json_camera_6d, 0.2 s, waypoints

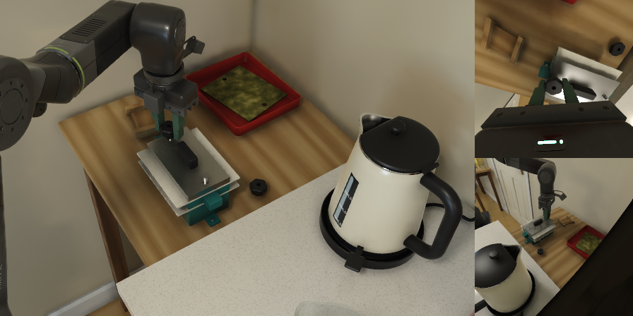R -131 -57 1029, -3 68 73, 85 40 -34, 33. Camera 838, 3 -68 -73
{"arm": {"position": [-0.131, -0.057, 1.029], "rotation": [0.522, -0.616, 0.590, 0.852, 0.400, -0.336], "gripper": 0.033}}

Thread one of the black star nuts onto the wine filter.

{"arm": {"position": [-0.131, -0.054, 1.033], "rotation": [0.551, -0.600, 0.579, 0.834, 0.421, -0.357], "gripper": 0.025}}
